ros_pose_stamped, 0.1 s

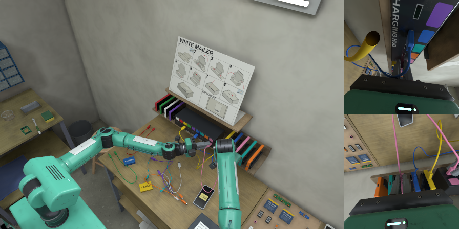R 775 -267 278, 45 1 -89, -1 100 0, 7. L 782 -120 267, 82 -57 0, 0 0 100, 8. Base. Camera 72 -541 1256, 52 50 -69, 69 -73 -1
right_pose: {position: {x: 0.7752, y: -0.2669, z: 0.2776}, orientation: {x: -0.006, y: 0.972, z: 0.001, w: 0.234}}
right_gripper: {position: 0.0067}
left_pose: {position: {x: 0.7819, y: -0.1200, z: 0.2669}, orientation: {x: 0.627, y: 0.325, z: 0.328, w: 0.628}}
left_gripper: {position: 0.0077}
base: {forward: 0.0000, left: 0.0000, turn_left: 0.000}

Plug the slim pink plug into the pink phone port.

right_pose: {position: {x: 0.7897, y: -0.2671, z: 0.2750}, orientation: {x: -0.006, y: 0.971, z: 0.001, w: 0.239}}
right_gripper: {position: 0.0003}
left_pose: {position: {x: 0.7876, y: -0.1208, z: 0.2668}, orientation: {x: 0.625, y: 0.326, z: 0.330, w: 0.628}}
left_gripper: {position: 0.0001}
base: {forward: 0.0002, left: -0.0001, turn_left: 0.000}
